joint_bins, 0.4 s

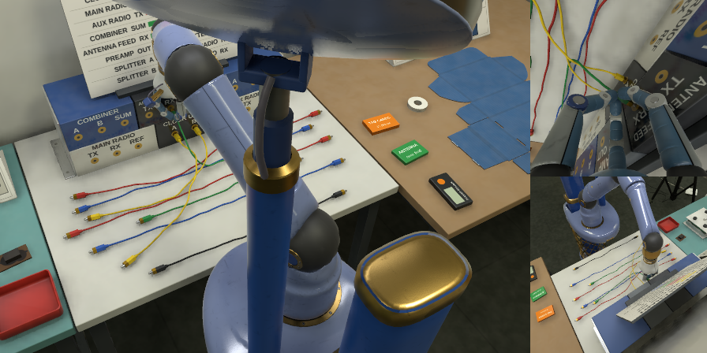R joints -26 43 -37 81 29 58 -17, 627 24 131, 12 -1 -99, 99 2 12, 5, tips 0 -11 145, 11 1 146, -10 0 146. Torso joints 505. Base. Camera -390 350 1024, 59 -34 -73, -49 -87 2

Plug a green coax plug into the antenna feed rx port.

123 115 129 152 133 93 121 1 128 128 128 129 129 130 127 128 129 128 128 128 128
